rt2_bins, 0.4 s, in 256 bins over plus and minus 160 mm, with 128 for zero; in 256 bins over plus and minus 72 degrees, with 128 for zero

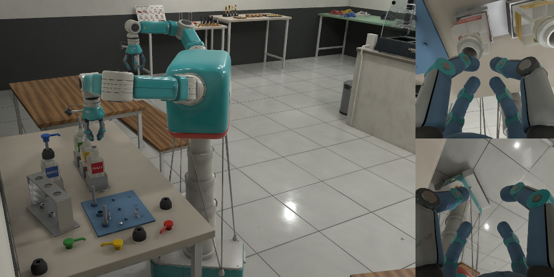R 399 -423 297, -1 0 -100, -93 -36 1, 49, tips 0 -31 123, 31 0 123, 0 31 123, -31 0 123. L 379 307 202, 0 1 -100, 92 -40 -1, 21, tips 0 17 123, 17 0 123, 0 -17 123, -17 0 123. Base. Camera -155 1731 825, 7 -92 -39, -100 -8 2

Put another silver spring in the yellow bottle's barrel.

0 128 128 128 128 128 128 156 128 128 128 128 128 128 128 128 128 128 128 128 81 180 112 128 128 128 207 128 129 128 128 128 128 128 127 128 126 128 128 128 128 128
